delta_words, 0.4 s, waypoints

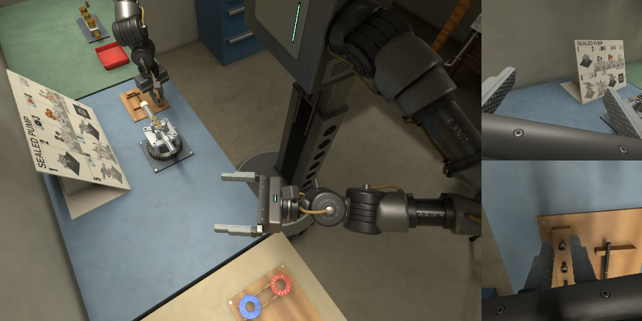R -312 826 810, 0 100 0, -75 0 -66, 22. L -30 564 256, -99 7 8, 8 5 100, 110. Base. Camera 868, 1 84 54, 100 -1 0

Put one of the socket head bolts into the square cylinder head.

R right 0 tipaway 0 close 22 L right 0 B500500500
